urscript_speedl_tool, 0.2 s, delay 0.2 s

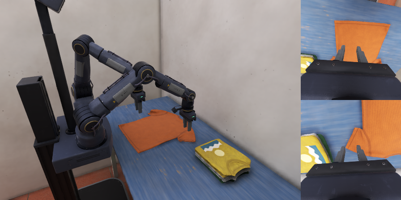R 207 621 926, 4 100 2, -40 0 92, 35. L -90 496 949, 1 100 1, -46 -1 89, 35. Base. Camera 731, -2 42 91, 100 4 0

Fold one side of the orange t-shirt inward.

speedl(in_tool([-0.015, -0.002, 0.036, 0.00, 0.07, -0.15]), a=5) # right
rq_move(174) # right
speedl(in_tool([0.033, -0.093, 0.158, -0.02, 0.02, -0.02]), a=5) # left
rq_move(173) # left
set_base([0.000, 0.000, 0.00])
